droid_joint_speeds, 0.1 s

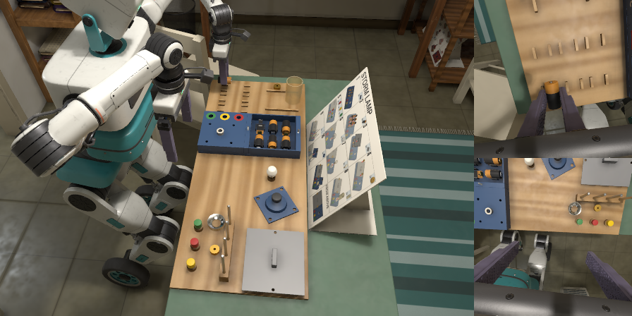R joints -28 134 66 115 -44 96 -118, 315 -197 284, 0 0 -100, 0 -100 0, 128. L joints 121 78 -118 135 96 -87 58, 315 306 66, 1 0 -100, 5 -100 0, 25. Torso joints 257. Base. Camera 604 -866 1049, -13 63 -77, 98 19 -2

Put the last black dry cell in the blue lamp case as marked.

[0.01, 0.01, 0.01, 0.01, 0.01, 0.00, 0.01, 0.00, -0.21, -1.02, 0.31, -0.60, 0.35, 0.17, -1.16, 0.86, 0.000, 0.000, 0.000, 0.00]
